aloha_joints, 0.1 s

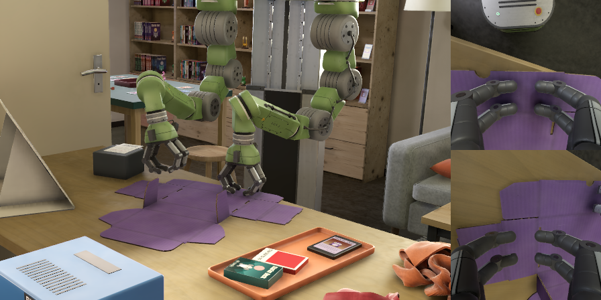R joints 6 -22 65 71 133 151 32, 456 -178 807, 2 24 -97, 7 97 24, 24, tips 18 -20 131, 18 20 131, -18 20 131, -18 -20 131. L joints -26 -17 51 78 121 146 53, 413 33 760, 1 0 -100, 8 100 0, 22, tips 19 19 130, 18 -19 130, -18 -19 130, -18 20 130. Torso joints 623. Base. Camera 1928 592 1283, -90 -36 -24, -38 92 2
[-0.460, -0.301, 0.893, 1.364, 2.116, 2.548, 0.928, 0.18, 0.019, 0.019, 0.130, 0.018, -0.019, 0.130, -0.018, -0.019, 0.130, -0.018, 0.020, 0.130, 0.112, -0.378, 1.141, 1.236, 2.316, 2.637, 0.551, 0.19, 0.018, -0.020, 0.131, 0.018, 0.020, 0.131, -0.018, 0.020, 0.131, -0.018, -0.020, 0.131, 0.623, 0.000, 0.000, 0.000]

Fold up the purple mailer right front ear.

[-0.460, -0.294, 0.873, 1.363, 2.130, 2.534, 0.941, 0.21, 0.019, 0.020, 0.132, 0.018, -0.022, 0.133, -0.018, -0.022, 0.132, -0.018, 0.020, 0.132, 0.156, -0.524, 1.156, 1.336, 2.336, 2.609, 0.523, 0.19, 0.018, -0.021, 0.131, 0.018, 0.020, 0.131, -0.018, 0.020, 0.131, -0.018, -0.020, 0.130, 0.622, 0.000, 0.000, 0.000]
